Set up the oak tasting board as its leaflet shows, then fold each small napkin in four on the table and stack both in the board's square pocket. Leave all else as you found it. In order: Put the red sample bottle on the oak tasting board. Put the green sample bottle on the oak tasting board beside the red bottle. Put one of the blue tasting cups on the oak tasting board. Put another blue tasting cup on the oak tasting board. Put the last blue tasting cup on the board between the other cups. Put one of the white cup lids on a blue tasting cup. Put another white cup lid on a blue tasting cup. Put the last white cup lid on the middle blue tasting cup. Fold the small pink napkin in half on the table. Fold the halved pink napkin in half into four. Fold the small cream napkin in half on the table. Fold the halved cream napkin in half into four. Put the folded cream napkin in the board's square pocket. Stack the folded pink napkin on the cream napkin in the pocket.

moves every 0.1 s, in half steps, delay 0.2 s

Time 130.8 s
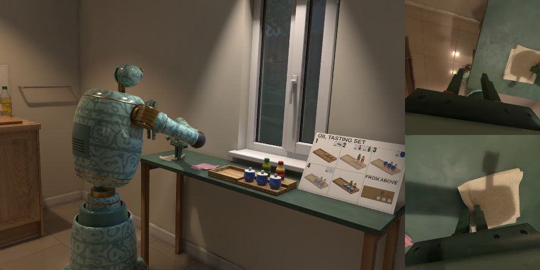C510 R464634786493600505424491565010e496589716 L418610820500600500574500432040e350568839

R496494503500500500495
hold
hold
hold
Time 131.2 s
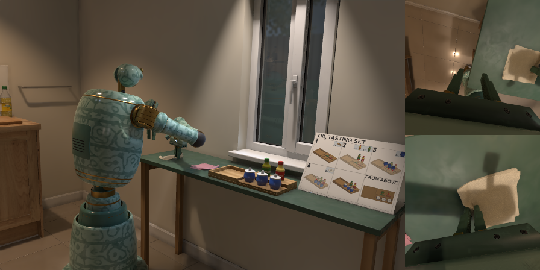C510 R464633787493600505424491565009e496588717 L418610820500600500574500432040e350568839

hold
R498500499500500500512
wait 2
R500498500
R501496498
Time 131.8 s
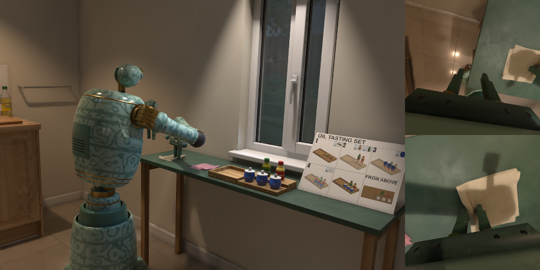C510 R464633787493600505424491565021e495588717 L418610820500600500574500432040e350568839

R505490494
R510480489500500500506
R514470485e514488489
R513460487500500500505
R507454495
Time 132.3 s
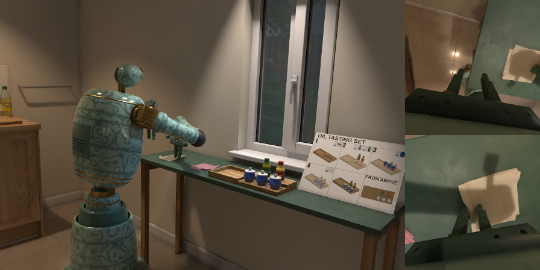C510 R465631786493600505424491565027e497587716 L418610820500600500574500432040e350568839

R500456500
R497470501
R499484502
hold
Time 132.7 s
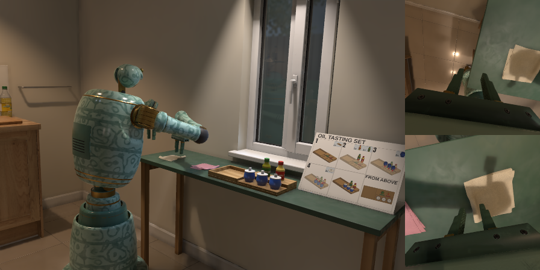C510 R466622784493600505424491565032e500581716 L418610820500600500574500432040e350568839

R498496499
hold
hold
R500500500
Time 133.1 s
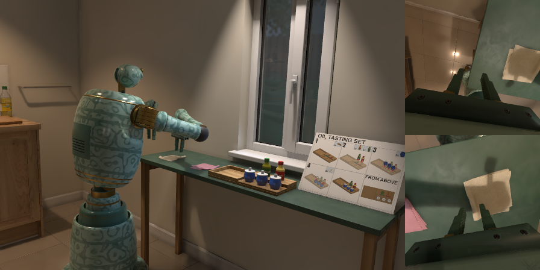C510 R466620784493600505424491565032e500580717 L418611820500600500574500432040e350568839

hold
R498502499
R496508496500502500500
R490522493
R485536490501504498500
R485546490501504498500
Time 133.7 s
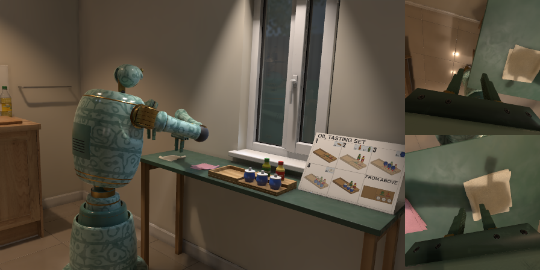C510 R466621784493600505425491565032e500580716 L418610820500600500574500432040e350568839

R487548491500504500500
R492542494
R495530497
R498514499501500498500
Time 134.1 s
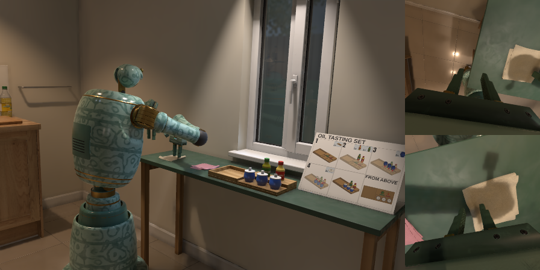C510 R463631782494600505426492567032e498588714 L418610820500600500574500432040e350568839

R500504500
hold
hold
R497502501499500502494
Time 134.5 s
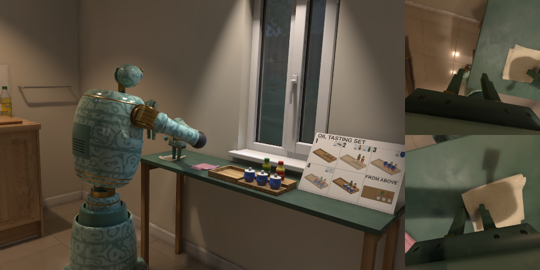C510 R463634782495600506427492567032e497589714 L418610820500600500574500432040e350568839

R496502504499500502486
R492500507
R492500507500500500494
R493498505
R495496502500500500494
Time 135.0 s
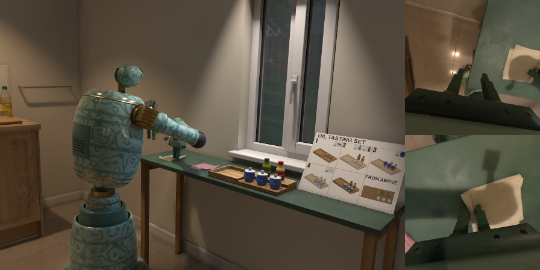C510 R462634783494600505427492568013e496589716 L418611820500600500574500432040e350568839

R494496504500500500494
R493496505
hold
R497496501
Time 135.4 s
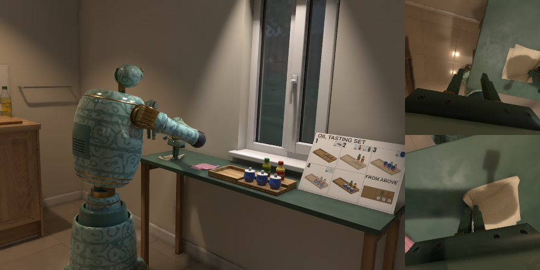C510 R461633784494600505427492568006e496588717 L418610820500600500574500432040e350568839

hold
R500498500502500501490
hold
hold
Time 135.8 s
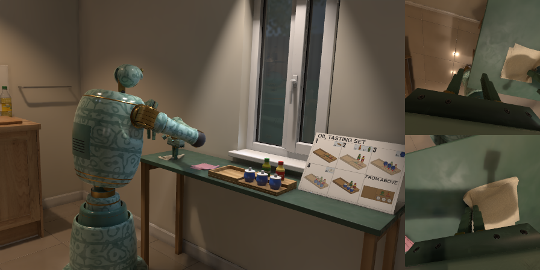C510 R460633785494600505427492568003e496588717 L418610820500600500574500432040e350568839

hold
R499496497498500499500
R498486499497500496504
R499470502496500496500
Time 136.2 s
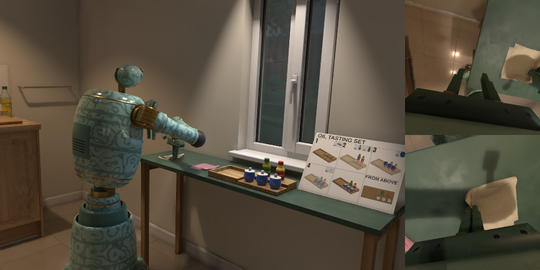C510 R460632785494600505427492567003e496588717 L418610820500600500574500432040e350568839

R496454503496500496500
R496436503495500493500e503448526
R497422501495500493500e504436527
R503414499494500495500e508426520
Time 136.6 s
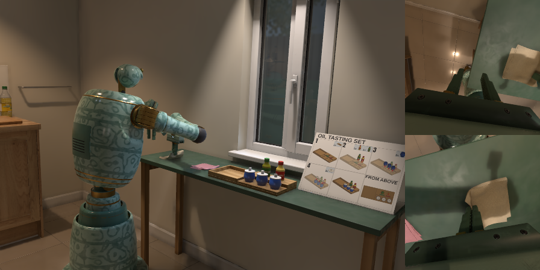C510 R460625785497600503427496568003e497583720 L418610820500600500574500432040e350568839

R508412493
R513408487
R517410480
R530420468
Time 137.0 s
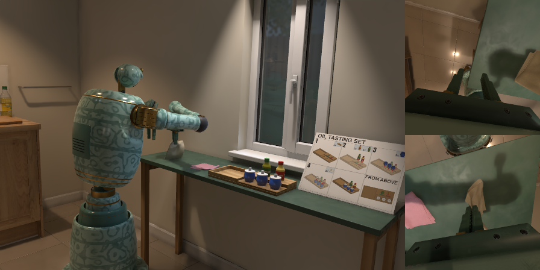C510 R461605784500600500426500568003e499564723 L418611820500600500574500432040e350568839

R542436452
R555462436
R565486425
R568500420e535512410
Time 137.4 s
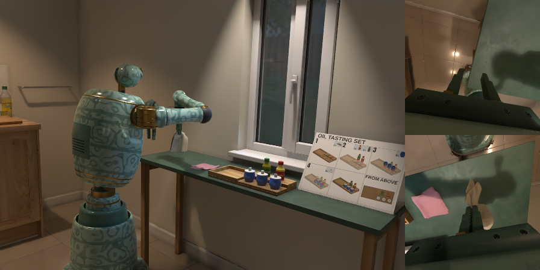C510 R470591775500600500426500568003e505554713 L418610820500600499574500432040e350568839

R568504420
R569504421
R568502420
R568502420
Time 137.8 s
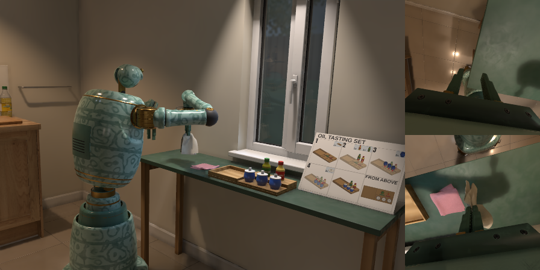C510 R483591761500600500426500568003e511555699 L418611820500600499574500432040e350568839

R568504420
R568504420
R568504418
R568502420
